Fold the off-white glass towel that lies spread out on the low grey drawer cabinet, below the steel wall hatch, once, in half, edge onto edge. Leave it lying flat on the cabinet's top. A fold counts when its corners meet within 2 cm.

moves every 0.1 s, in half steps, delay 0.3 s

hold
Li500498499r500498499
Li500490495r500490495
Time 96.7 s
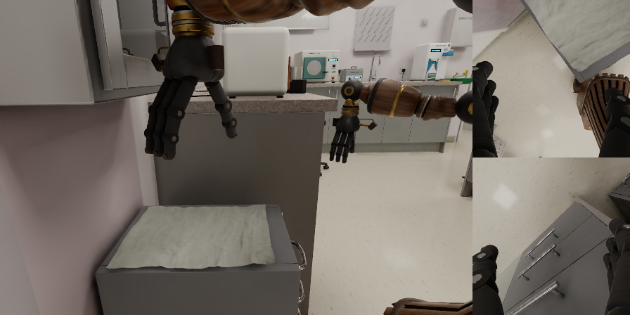C517 R601572485500600500434500425126t500425645i523574647m500574647r477574647e665524429 L483525350500600500566500575126t500576645i523426647m500426647r477426647e537484285

Li500486493r500486493
Li500480489r500480489
Li500484491r500484491
Li500487491r500487491
Li500491492r500491492
hold
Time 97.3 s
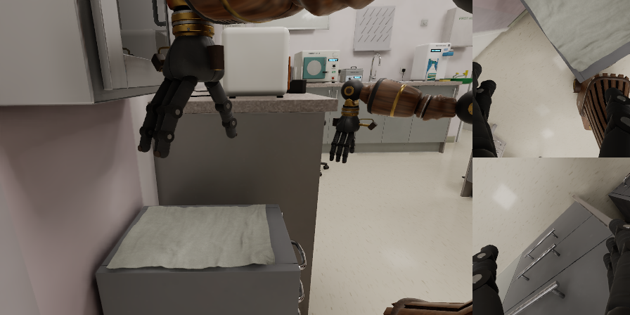C517 R601572485500600500434500425126t500425645i523574647m500574647r477574647e665524429 L483525350500600500566500575126t500576645i523413640m500426647r477413640e537484285

Lt500499500m500501500
L505506504500502500500t500491500m500509500
L508516511500508500500t500488500m500512500
L514530522500516500500t500489500m500511500
L523546533500522500500t500491499m500511499
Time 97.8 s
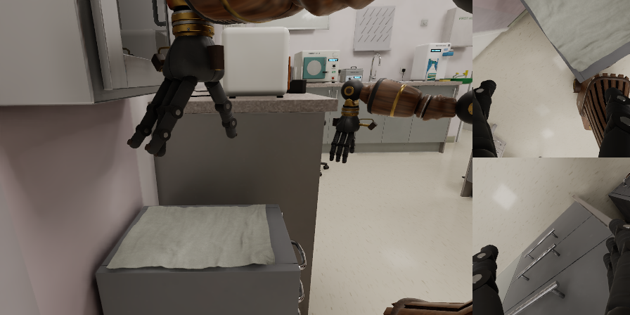C517 R601572485500600500434500425126t500425645i523574647m500574647r477574647e665524429 L483525350500600500566500575126t500576645i523402633m500426647r477402633e537484285

L529558541498528501500t500492500m500511500
L531562545499530503500t500493500m500511500
L531564545499532503500t500494500m500512500
L531566545501532502500t500493500m500510500
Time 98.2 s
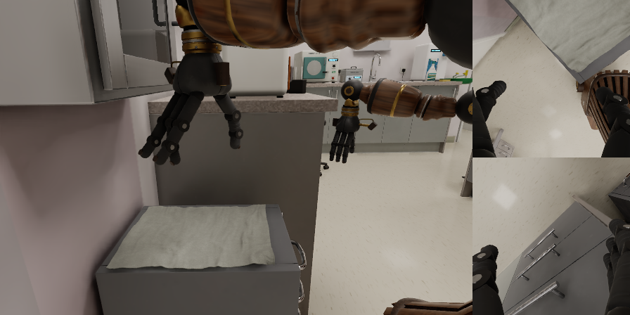C517 R601573485500600500434500425126t500425645i523574647m500574647r477574647e665524429 L486532355500600500574500567106t500563645i523402633m500440647r477402633e540492291

L532566546500532500500t500493499m500505500
L532564546498530501500t500492499m500504500
L530564547499530503500t500491500m500502500
L532564546501532502500t500499500m500507500
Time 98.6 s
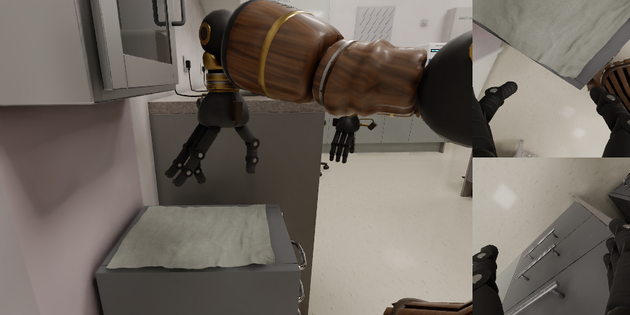C517 R601573485500600500434500425126t500425645i523574647m500574647r477574647e665524429 L493546365499600500588501547085t500556646i523402633m500453647r477402633e551507304

L531564545501532502500t500488500i500498498m500524496r500498498
L531564545501532502500t500498500i500495496m500499500r500495496
L529562541501528502500t500497500m500494501
L525560537499524503500i500496496r500496496
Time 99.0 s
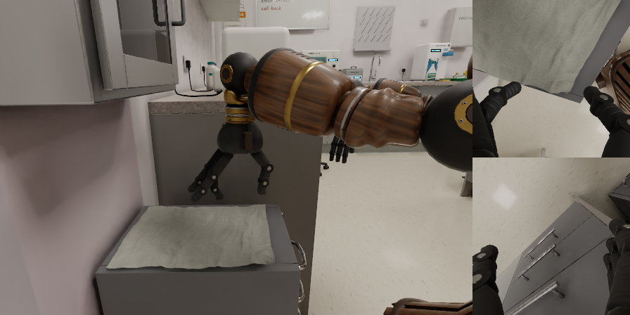C517 R601573486500600500434500425126t500425645i523574647m500574647r477574647e665524429 L500561375499600500597501524074t500549645i523402633m500457647r477402633e562517317

L519548526498518501500i500496497m500494500r500496497
L510532515500510500500
L503518505
hold
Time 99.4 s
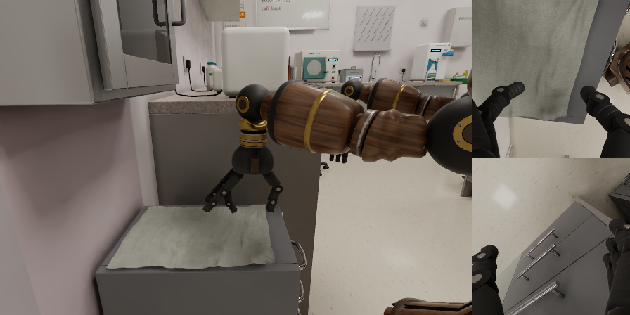C517 R601573485500600500434500425126t500425645i523574647m500574647r477574647e665524429 L506575384497600500600503503069t500545645i523400631m500459647r477400631e572521328

hold
hold
hold
L500504500t500496500m500505500
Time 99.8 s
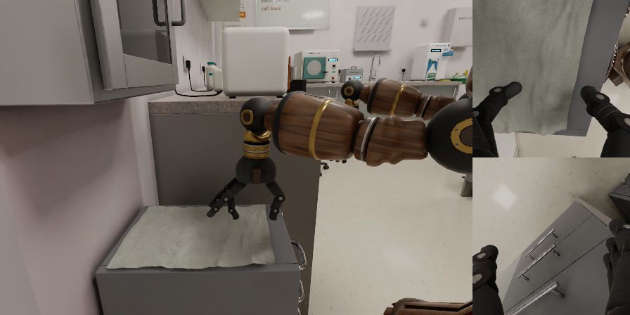C517 R601573485500600500434500425126t500425645i523574647m500574647r477574647e665524429 L507580386498600500600502498071t500545645i523397629m500457647r477397629e574522330

L500508500t500489500m500512500
L500514500t500488500m500512500
L498520501t500497500m500501500
L498524501t500496499i500502502m500506499r500502502
L498522501t500497500i500501500m500503500r500501500
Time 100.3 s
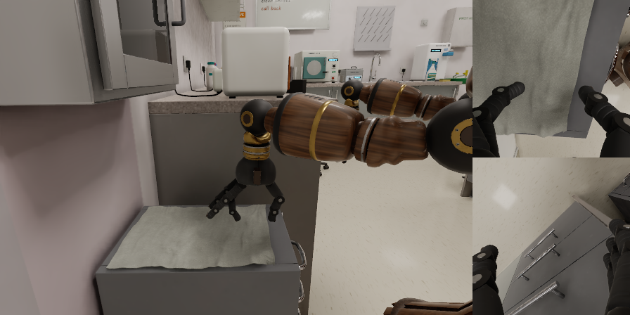C517 R601573485500600500434500425126t500425645i523574647m500574647r477574647e665524429 L507581386497600500600503498060t500540645i523397629m500463647r477397629e574522330

L499520498t500497499i500501501m500505499r500501501
L500516500t500493499i500504503m500508499r500504503
L500512500t500499500i500499499m500502500r500499499
L500510500t500495500i500501501m500506500r500501501
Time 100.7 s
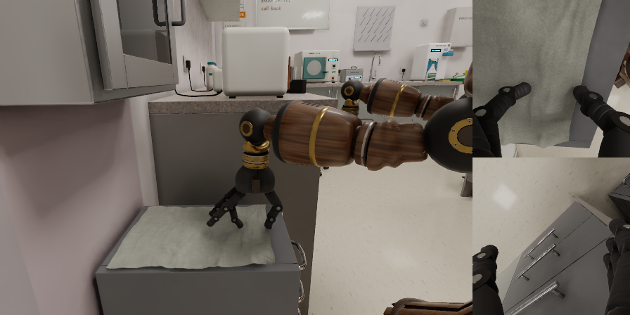C517 R601573485500600500434500425126t500425645i523574647m500574647r477574647e665524429 L507586386498600500600502498049t500535645i523399630m500469646r477399630e574522331

L499510498t500499501i500497498m500497501r500497498
hold
Lt500499501
hold
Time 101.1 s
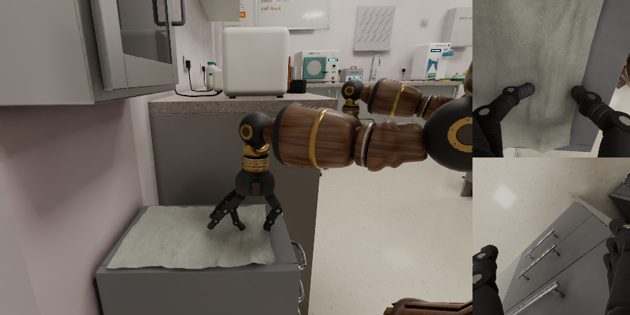C517 R601572485500600500434500425126t500425645i523574647m500574647r477574647e665524429 L507588386498600500600502498042t500533644i523399630m500474646r477399630e574522332

hold
Lt500498501m500499500
L501508497
L499506498
L499506498t500495500m500504500
Lt500494500m500505500
L501506497
Lt500495500m500505500
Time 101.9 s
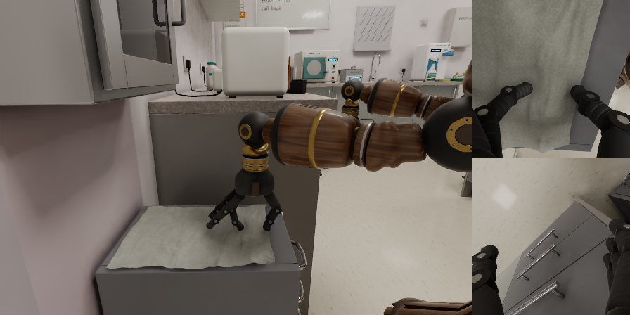C517 R601573485500600500434500425126t500425645i523574647m500574647r477574647e665524429 L507587386498600500600502498045t500533645i523397629m500470647r477397629e573522332

Lt500495500m500505500
Lt500495500m500505500
Lt500495500m500505500
Lt500495500m500505500
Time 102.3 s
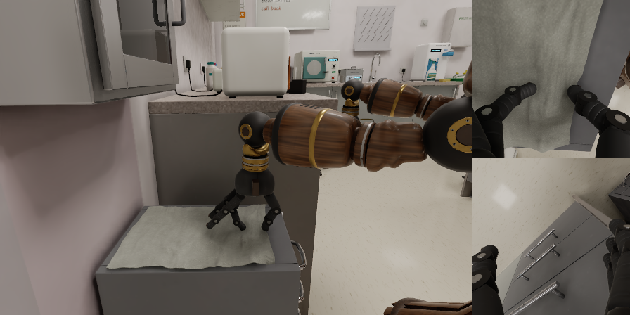C517 R601573485500600500434500425126t500425645i523574647m500574647r477574647e665524429 L507587386498600500600502498035t500528645i523397629m500475647r477397629e574522332

Lt500495500m500505500
Lt500495500m500505500
Lt500495500m500505500
Lt500496500m500505500
